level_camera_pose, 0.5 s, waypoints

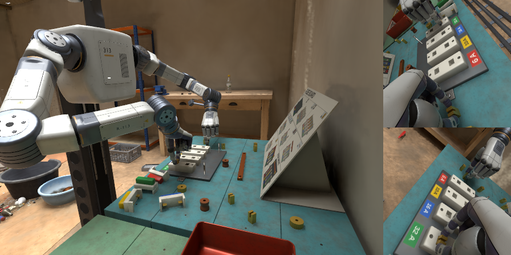R -66 289 685, 0 100 2, 39 -2 92, 4, tips 15 31 125, 16 56 126, 7 45 63, -10 43 56, -22 42 51. L 59 309 924, 1 100 0, 20 -1 98, 6, tips 15 -32 125, 15 -62 126, 6 -43 74, -10 -40 66, -21 -39 60. Base. Camera 1138, -1 25 97, 100 5 0
R484572421500600502539498592004t500500500i500500500m500500500r500500500l500500500 L515577481501600500520499598006t500500500i500500500m500500500r500500500l500500500 B500500500

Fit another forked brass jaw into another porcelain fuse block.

R484571421499600502539499592018t500492500i499514498m500499507r500499504l500499504 L515577481501600500520499598000t501489498i502511498m500500497r500500497l500500498
